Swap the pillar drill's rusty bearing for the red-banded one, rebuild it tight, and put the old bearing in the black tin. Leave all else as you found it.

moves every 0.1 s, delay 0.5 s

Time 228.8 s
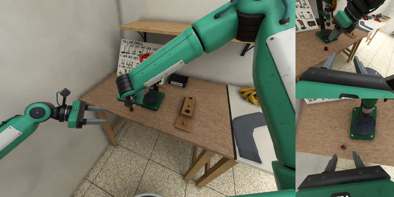C542 R479611360495586551599511491050e557505321 L452602333587542524527500404060e349604250 E495542

hold
R501499499500500500500
hold
hold
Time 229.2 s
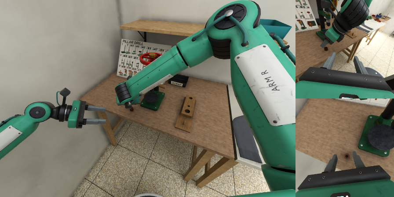C542 R475621370494582557600500510050e551518327 L452602333587542524527500404060e349604250 E495542

hold
hold
hold
hold
R502499500
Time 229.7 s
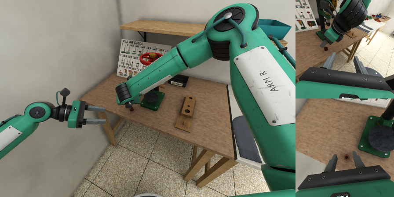C542 R475621371494582557600500510050e552519328 L452602333587542524527500404060e349604250 E495542

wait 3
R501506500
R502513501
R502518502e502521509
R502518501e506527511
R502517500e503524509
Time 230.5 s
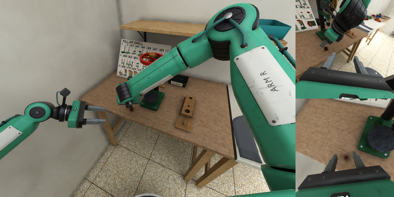C542 R475621371494582557600500510050e552519328 L452602333587542524527500404060e349604250 E495542

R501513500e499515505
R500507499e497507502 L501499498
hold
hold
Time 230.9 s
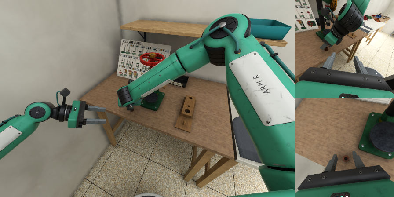C542 R476627372495582557600500510050e552524330 L452602333587542524527500404060e349604250 E495542

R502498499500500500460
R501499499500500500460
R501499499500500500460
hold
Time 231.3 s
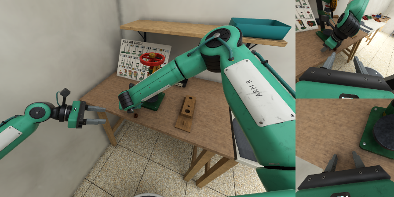C542 R476633372494582557600500510050e553530332 L452602333587542524527500404060e349604249 E495542

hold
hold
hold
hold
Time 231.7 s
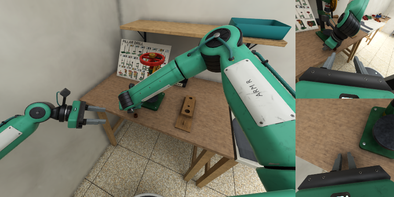C542 R476633372495582557600500510009e553530332 L452602333587542524527500404060e349604249 E495542

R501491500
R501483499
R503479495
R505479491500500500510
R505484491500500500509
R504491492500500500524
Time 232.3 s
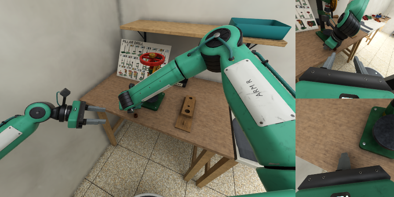C542 R476632372495582557600500510000e553530332 L452602333587542524527500404060e349604249 E495542

R504495493
R504496494500500500534e500495498
R503497495
R503498494
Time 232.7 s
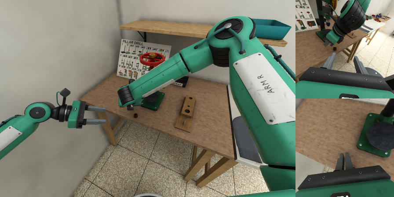C542 R477624370495582557600500510009e556525331 L452602333587542524527500404060e349604250 E495542

R506498490
R509497486
R509498483
R509499483500500501503
